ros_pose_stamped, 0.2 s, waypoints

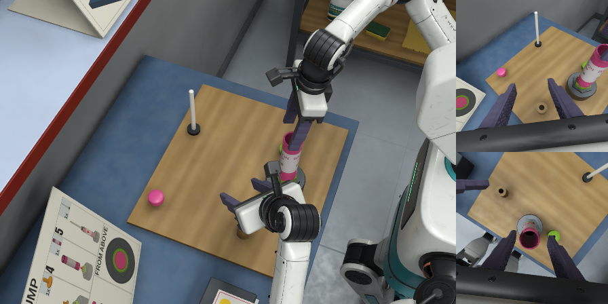R 415 -62 250, 11 5 -99, 44 -90 0, 63. L 470 109 227, 54 -45 -71, -64 -77 0, 64. Base. Camera 302 650 1239, 19 -52 -84, -93 -36 1
right_pose: {position: {x: 0.4148, y: -0.0621, z: 0.2502}, orientation: {x: -0.972, y: -0.227, z: -0.059, w: 0.014}}
right_gripper: {position: 0.0628}
left_pose: {position: {x: 0.4703, y: 0.1087, z: 0.2271}, orientation: {x: 0.868, y: -0.316, z: 0.359, w: 0.131}}
left_gripper: {position: 0.0638}
base: {forward: 0.0000, left: 0.0000, turn_left: 0.000}

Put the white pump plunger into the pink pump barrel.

right_pose: {position: {x: 0.4429, y: -0.0719, z: 0.2611}, orientation: {x: -0.971, y: -0.217, z: -0.099, w: 0.024}}
right_gripper: {position: 0.0398}
left_pose: {position: {x: 0.4706, y: 0.1090, z: 0.2270}, orientation: {x: 0.868, y: -0.316, z: 0.359, w: 0.131}}
base: {forward: -0.0001, left: 0.0000, turn_left: 0.000}
